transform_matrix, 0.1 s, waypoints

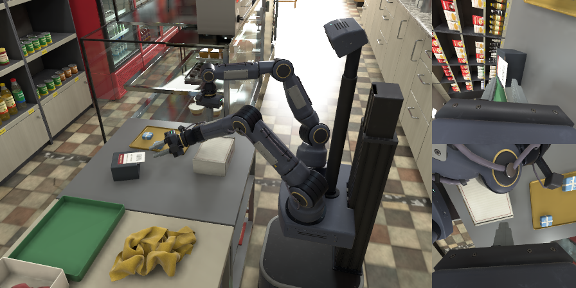R 529 -104 870, 0 0 -100, 99 -13 0, 0. L 729 100 793, 85 43 -29, -27 -12 -96, 32. Base. Camera 89 1261 1661, 25 -80 -54, -96 -27 -3
right matrix: 0.132 0.991 0.002 0.529 0.991 -0.132 -0.004 -0.104 -0.004 0.002 -1.000 0.870; gripper: 0.000
left matrix: 0.444 -0.269 0.855 0.729 -0.896 -0.116 0.428 0.100 -0.016 -0.956 -0.293 0.793; gripper: 0.032
base: 0.000 0.000 0.000

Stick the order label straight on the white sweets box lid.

right matrix: 0.141 0.990 -0.007 0.529 0.990 -0.141 -0.001 -0.104 -0.002 -0.007 -1.000 0.870
left matrix: 0.439 -0.273 0.856 0.748 -0.898 -0.114 0.424 0.109 -0.018 -0.955 -0.295 0.790
base: 0.000 0.000 -0.001
